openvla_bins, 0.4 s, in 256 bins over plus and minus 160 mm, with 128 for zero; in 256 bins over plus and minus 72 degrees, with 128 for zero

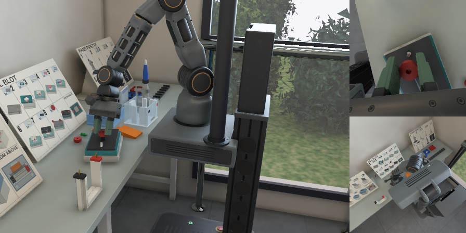R -248 50 1193, -13 99 -5, -98 -12 16, 29. Base. Camera 605, 4 -93 -37

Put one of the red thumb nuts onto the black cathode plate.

127 132 124 128 128 128 51 128 128 128
